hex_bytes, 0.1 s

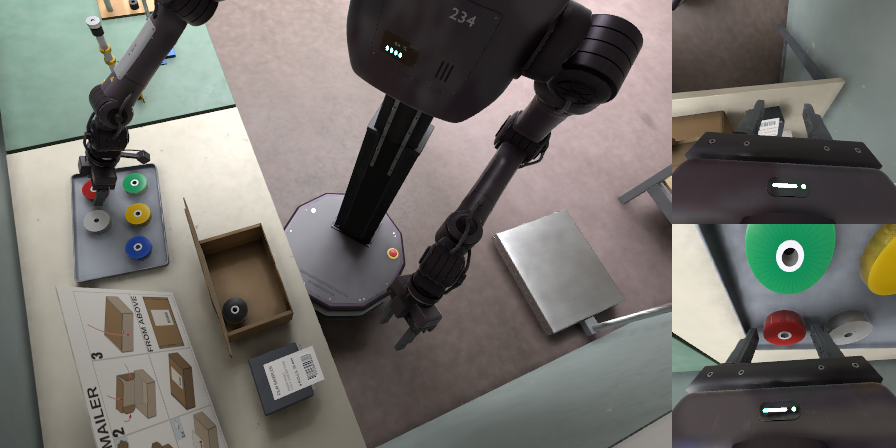R -472 1013 538, -40 90 -16, 38 0 -93, 75. L 251 869 169, -22 88 -41, 38 -31 -87, 56. Base. Camera 1819, 13 90 42, 99 -15 0

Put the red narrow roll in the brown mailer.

8008008008008008009628008008008008008007EA800800800
